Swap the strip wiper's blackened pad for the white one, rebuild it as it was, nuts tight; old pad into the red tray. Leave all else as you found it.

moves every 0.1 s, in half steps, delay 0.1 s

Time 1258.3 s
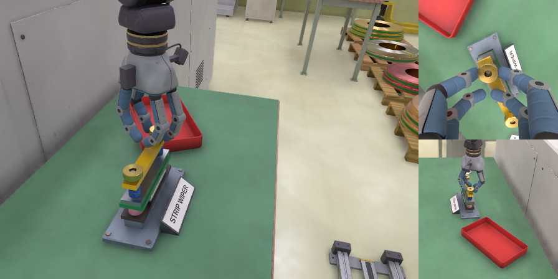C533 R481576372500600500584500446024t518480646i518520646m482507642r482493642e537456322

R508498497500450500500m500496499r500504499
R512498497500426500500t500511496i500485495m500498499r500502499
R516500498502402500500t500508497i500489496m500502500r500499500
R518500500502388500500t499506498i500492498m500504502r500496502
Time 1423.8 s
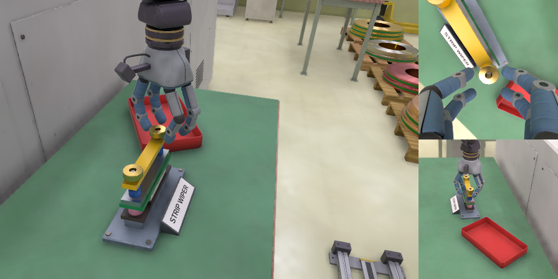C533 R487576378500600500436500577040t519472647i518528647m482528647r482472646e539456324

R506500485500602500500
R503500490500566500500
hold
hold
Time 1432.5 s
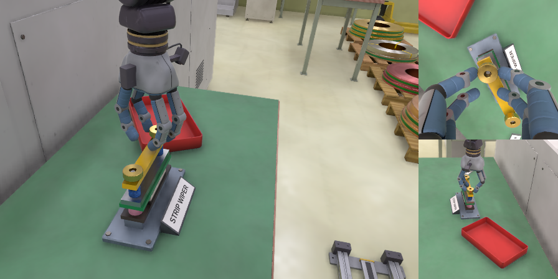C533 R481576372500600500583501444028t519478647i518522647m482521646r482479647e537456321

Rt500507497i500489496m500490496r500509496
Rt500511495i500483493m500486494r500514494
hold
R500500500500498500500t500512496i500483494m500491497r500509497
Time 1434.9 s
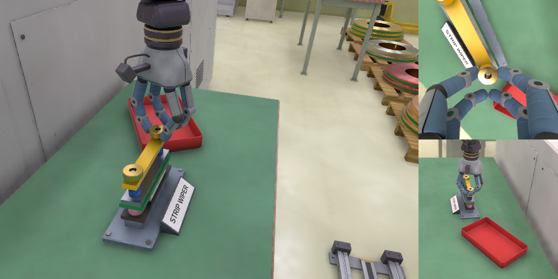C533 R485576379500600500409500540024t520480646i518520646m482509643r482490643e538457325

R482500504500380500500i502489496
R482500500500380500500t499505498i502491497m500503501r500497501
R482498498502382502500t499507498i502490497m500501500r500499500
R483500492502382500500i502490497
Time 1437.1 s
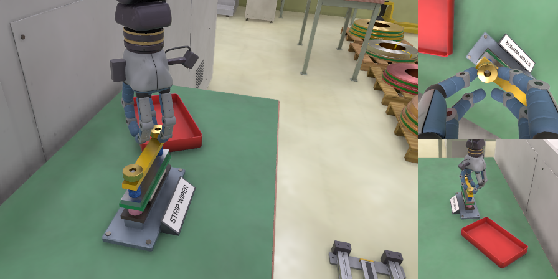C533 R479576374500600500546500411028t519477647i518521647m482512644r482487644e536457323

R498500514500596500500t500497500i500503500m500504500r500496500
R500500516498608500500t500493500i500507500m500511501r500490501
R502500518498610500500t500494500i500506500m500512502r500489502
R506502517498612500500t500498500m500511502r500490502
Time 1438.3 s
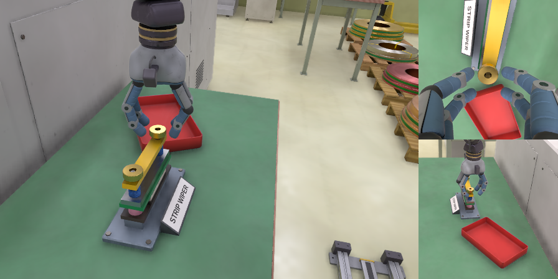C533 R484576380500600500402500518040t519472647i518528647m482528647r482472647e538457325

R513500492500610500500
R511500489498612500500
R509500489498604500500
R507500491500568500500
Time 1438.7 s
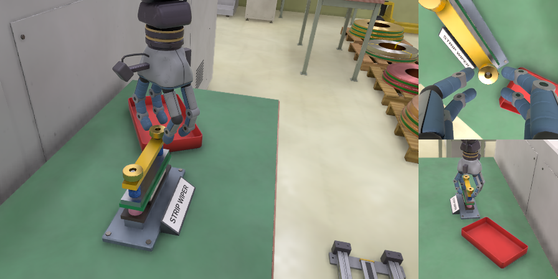C533 R487576378500600500442500582040t519472647i518528647m482528647r482472647e540456324

R504500496500528500500
hold
hold
Rt500502500i500498500m500498500r500502500
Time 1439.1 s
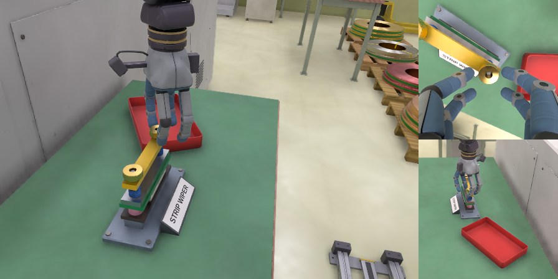C533 R487576377500600500460500592040t519472647i518528647m482528647r482473647e540456324

Rt500506500i500495500m500495500r500505500
hold
Rt500506500i500495500m500495500r500505500
Rt500505500i500495500m500495500r500505500
Ri500495500m500495500r500505500
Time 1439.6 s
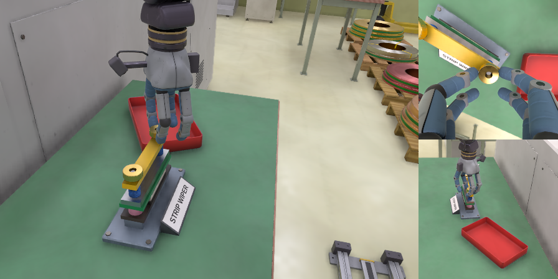C533 R487576377500600500460500592028t519479647i518523647m482522647r482478647e540456324

Rt500504498i500494498m500496498r500504498
Rt500507497i500489496m500492497r500508497
Rt500508496i500487495m500491496r500509496
R498500502500490500500t500509497i500486495m500491497r500509497
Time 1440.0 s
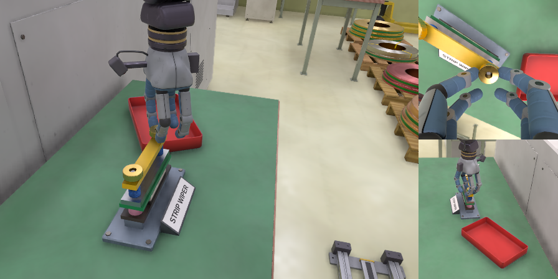C533 R487576377500600500460500592025t519480646i518521647m482514644r482486644e540456324

R498500504500478500500t500509497
R497500506500458500500
R495498509500440500500t500510497
R491498509500416500500t499508498i500489497m500502501r500498501
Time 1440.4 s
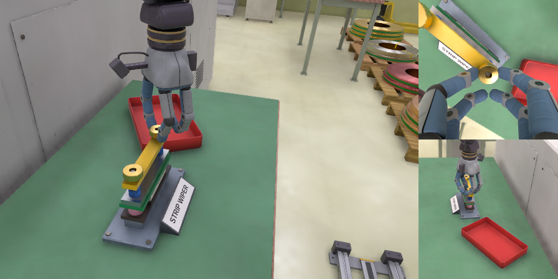C533 R487576379500600500437500578024t519480646i518521646m482509642r482491642e539456324

R487500510502396500500t499509497i500488496m500500501r500500501
R485500508502386502500t499511497i500485496m500498500r500501500
R485498508502386502500t499511496i500485495m500496499r500504499
R482500504500386500500
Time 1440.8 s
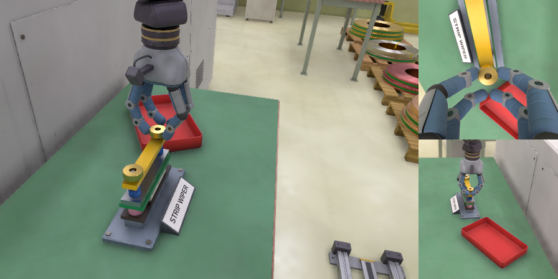C533 R484576380500600500401500514024t519481647i518520646m482508643r482492643e538457325

R482500500502384500500t499510497i500487496m500501500r500500499
R482500498502384500500t499508497i500491497m500503501r500497501
R483500494502384502500t499507498i500492498m500505502r500495502
R485500490500384502500t499506498i501493498m500505502r500495502
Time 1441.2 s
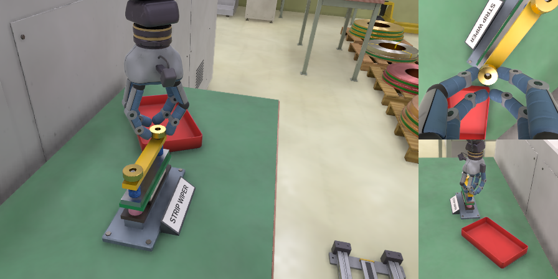C533 R481576379500600500421500439024t519480647i518520646m482510643r482491643e536458325

R488498487500384500500t499507498i501493498m500503501
R492500483502384500500
R492500483502386502500t499510497i501490497m500498499r500502499
R498500482500386500500t499508497i501493498m500500499r500499500
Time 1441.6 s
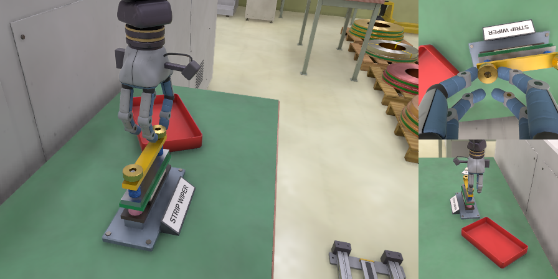C533 R479576376500600500489500401025t519479647i518520646m482512644r482488644e535458324

R500500482500388500500i501491497m500499499r500501499
R504500485500406500500i501493497m500501500r500499500
R505500489500430502500i501493498
R501500492500460500500t500510497i501490497m500498500r500502500
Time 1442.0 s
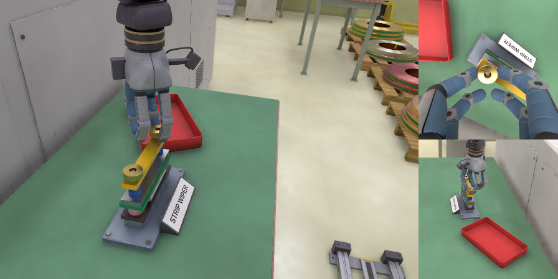C533 R479576374500600500552500415025t518480647i518520646m482512643r482488643e536457323

Rt500508498i501492498m500500501r500500501
Rt500510497i501490497m500498500r500502500
Rt499511496i501489496m500498499r500503499
R500500500t500509497i501491497r500503499
R500500500500508500500t500503499i500497499m500500499r500500499
R498500502500516500500t500499500i500501500m500502501r500498501
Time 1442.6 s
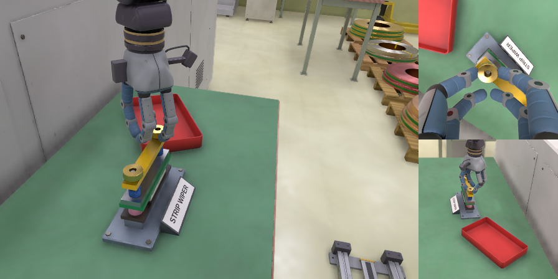C533 R480576373500600500558500419024t519480647i518520646m482510643r482491643e536457322

R498500502500528500500t500499500m500503501r500497501
R497500506500544500500t500499500i500501500m500503501r500497501
R497500510500574500500t500499500i500501500m500503501r500497501
R498500516498600500500t500497500i500503500m500504501r500496501
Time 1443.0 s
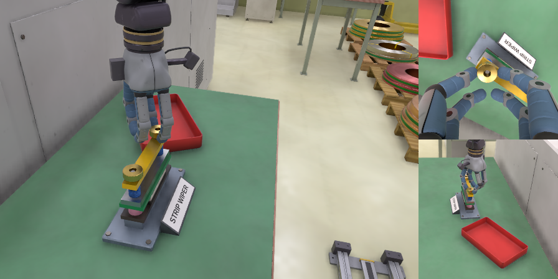C533 R479576374500600500537500407028t519477647i518522646m482512644r482488644e535457323

R500500518498614500500t500494499i500507500m500510501r500489501
R502500518500616500500t500494499m500512501r500487501
R506500515500616500500t500497500i500504500m500511502r500489502
R510500515500616500500m500508501r500493501
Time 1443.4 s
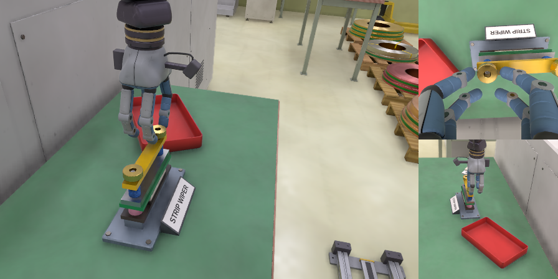C533 R479576378500600500460500408040t519471646i518528646m482522645r482478645e535458325

R514500513498616500500m500504501r500496501
R515500510498616500500
R517500506498616500500
R517502504498616498500m500501500
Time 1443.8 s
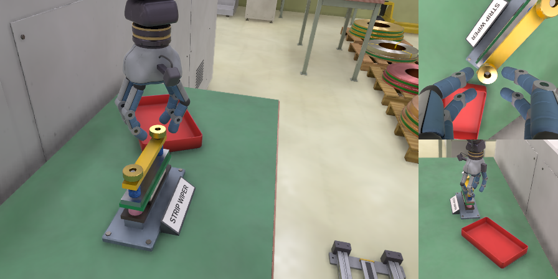C533 R482576380500600500406500466040t519471647i518528646m482527646r482473646e537458326

R518502500498616498500
R518500496500616500500
R515498492500616500500
R513500490500616500500
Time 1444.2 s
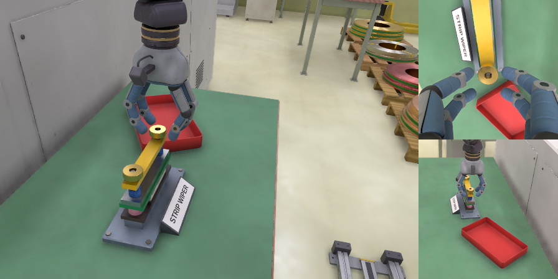C533 R485576380500600500411500545040t519472647i518528646m482528646r482472646e539457325

R511500489498616500500
R508500485498616500500
R506502483498616498500
R502500482500614498500
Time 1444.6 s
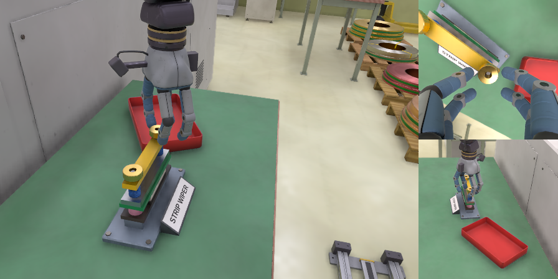C533 R487576377500600500472500596040t519472647i518528646m482528646r482472646e540455323

R500500482500616500500
R496500482500616500500
R492500485498616500500
R488500487498616500500
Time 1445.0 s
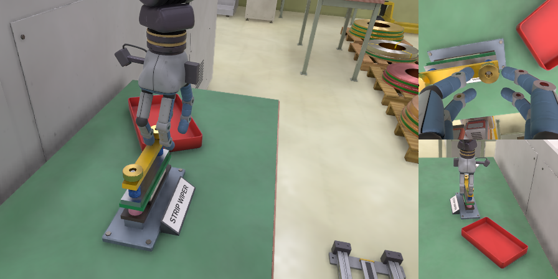C533 R487576373500600500550500587040t519472647i518528646m482528646r482472646e540455321

R487500489498616500500
R483500492500616500500
R483500496500616500500
R482500498500616500500
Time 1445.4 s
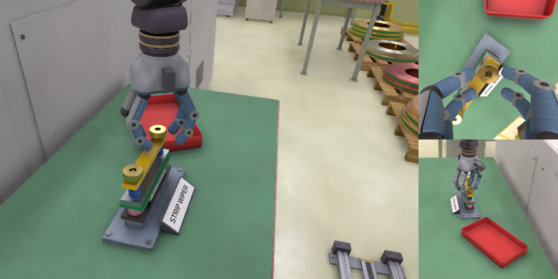C533 R484576371500600500597500524040t519472647i518528646m482528646r482472646e539455321

R482500502498616500500
R484500504498608500500
R490500503498570500500
R496500500500530500500
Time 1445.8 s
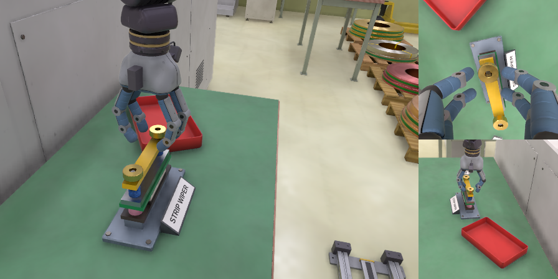C533 R481576372500600500586501449040t519472647i518528646m482528646r482472646e537456321

hold
hold
Rt499502500i500499500m500499500r500501500
Rt499506500i500495500m500495500r500505500
Ri500492500m500492500
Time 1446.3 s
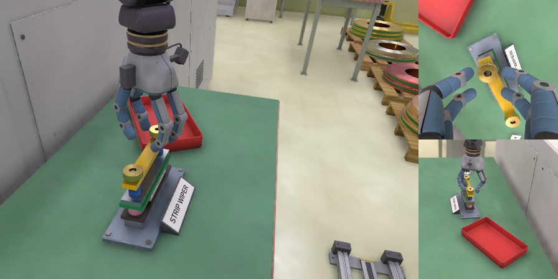C533 R481576372500600500583501444039t519472647i518528646m482528646r482473646e537456321

Rt500506500i500495500m500496500
Rt500506500i500495500m500496500r500504500
Ri500496500m500496500r500504500
Rt500500499i500499500r500504500
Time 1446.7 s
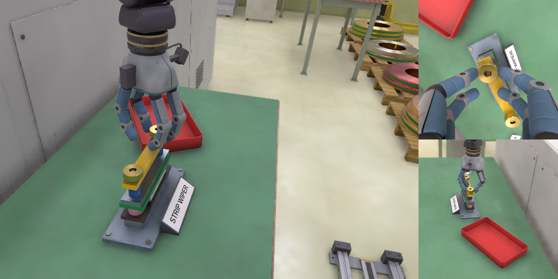C533 R481576372499600500583501445028t518478647i518522647m482522646r482477646e537456321

Rt500505498i500494498m500496499r500504499
Rt500510497i500488496m500491497r500509497
Rt500514495i500483493m500486494r500514494
R500500500500498500500i500483494r500512495
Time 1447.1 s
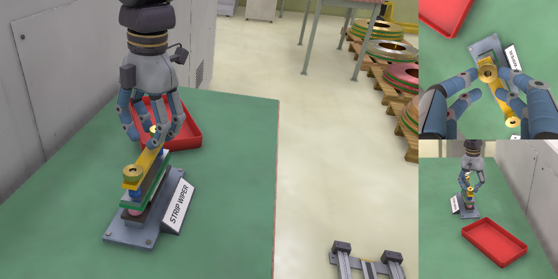C533 R481576372500600500583501445025t518479647i518521646m482517645r482483645e537456321

R502500500500490500500t500514495i500482494m500492497r500508497
R504500500500478500500
R506500497500460500500m500498500r500502500
R510500497500440500500t500512496i500483494m500499500r500501500
